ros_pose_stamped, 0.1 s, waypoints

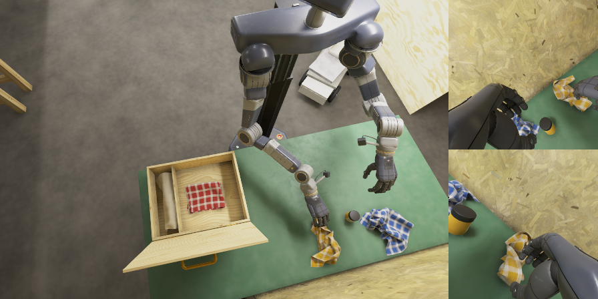R 625 -26 911, 39 7 -92, 91 15 39, 41, tips 15 19 124, 21 75 126, 4 75 125, -13 75 121, -28 77 109. L 559 143 1113, 19 -12 -97, -97 14 -21, 43, tips 15 -18 124, 21 -75 126, 4 -76 125, -13 -76 122, -28 -78 109. Base. Camera 654 -481 2060, -38 10 -92, 26 97 0
right_pose: {position: {x: 0.6252, y: -0.0264, z: 0.9113}, orientation: {x: 0.632, y: 0.748, z: 0.153, w: 0.130}}
right_gripper: {position: 0.0405}
right_thumb: {thumb_x: 0.0151, thumb_y: 0.0193, thumb_z: 0.1240}
right_index: {index_x: 0.0211, index_y: 0.0746, index_z: 0.1256}
right_middle: {middle_x: 0.0036, middle_y: 0.0749, middle_z: 0.1253}
right_ring: {ring_x: -0.0129, ring_y: 0.0753, ring_z: 0.1214}
right_little: {little_x: -0.0275, little_y: 0.0772, little_z: 0.1093}
left_pose: {position: {x: 0.5586, y: 0.1425, z: 1.1127}, orientation: {x: -0.648, y: 0.753, z: -0.108, w: 0.037}}
left_gripper: {position: 0.0427}
left_thumb: {thumb_x: 0.0147, thumb_y: -0.0178, thumb_z: 0.1243}
left_index: {index_x: 0.0214, index_y: -0.0755, index_z: 0.1257}
left_middle: {middle_x: 0.0040, middle_y: -0.0755, middle_z: 0.1252}
left_ring: {ring_x: -0.0126, ring_y: -0.0761, ring_z: 0.1217}
left_little: {little_x: -0.0279, little_y: -0.0778, little_z: 0.1093}
base: {forward: 0.0000, left: 0.0000, turn_left: 0.000}

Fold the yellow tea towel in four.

right_pose: {position: {x: 0.6369, y: -0.0235, z: 0.9063}, orientation: {x: 0.638, y: 0.755, z: 0.117, w: 0.098}}
right_gripper: {position: 0.0415}
right_thumb: {thumb_x: 0.0146, thumb_y: 0.0194, thumb_z: 0.1240}
right_index: {index_x: 0.0211, index_y: 0.0755, index_z: 0.1256}
right_middle: {middle_x: 0.0037, middle_y: 0.0744, middle_z: 0.1252}
right_ring: {ring_x: -0.0129, ring_y: 0.0748, ring_z: 0.1214}
right_little: {little_x: -0.0275, little_y: 0.0774, little_z: 0.1093}
left_pose: {position: {x: 0.5584, y: 0.1426, z: 1.1128}, orientation: {x: -0.648, y: 0.753, z: -0.108, w: 0.037}}
left_gripper: {position: 0.0428}
left_thumb: {thumb_x: 0.0148, thumb_y: -0.0183, thumb_z: 0.1243}
left_index: {index_x: 0.0213, index_y: -0.0754, index_z: 0.1257}
left_middle: {middle_x: 0.0041, middle_y: -0.0743, middle_z: 0.1252}
left_ring: {ring_x: -0.0125, ring_y: -0.0749, ring_z: 0.1217}
left_little: {little_x: -0.0278, little_y: -0.0778, little_z: 0.1093}
base: {forward: 0.0002, left: 0.0007, turn_left: 0.000}
